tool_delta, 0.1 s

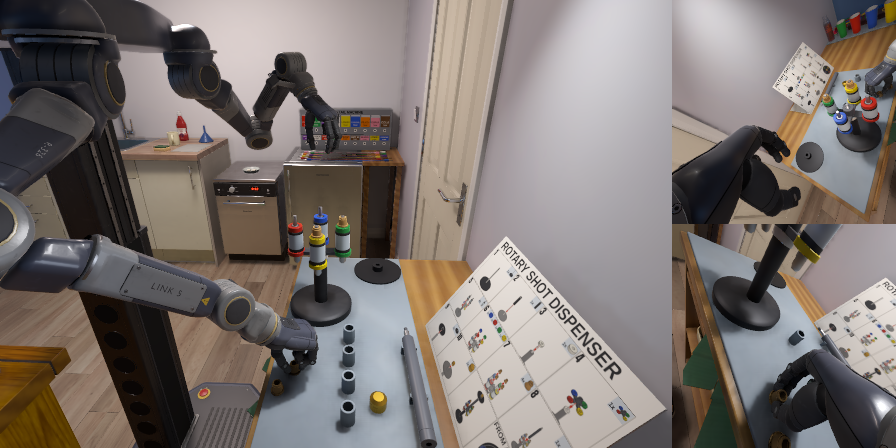R -83 536 497, 0 100 0, 83 0 55, 11, tips 15 31 124, 24 57 125, 7 58 125, -10 40 65, -21 39 58. L -41 192 938, 0 100 0, -80 0 59, 44, tips 15 -17 124, 24 -76 125, 6 -76 125, -10 -40 66, -22 -39 59. Base. Camera 565, 0 42 91, 100 0 0

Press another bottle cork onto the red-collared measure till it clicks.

R501501492500500500489t502518494i498493497m499492496r500500497l501501497 L500500500t500500500i500500500m500500500r500500500l501500499 B500500500
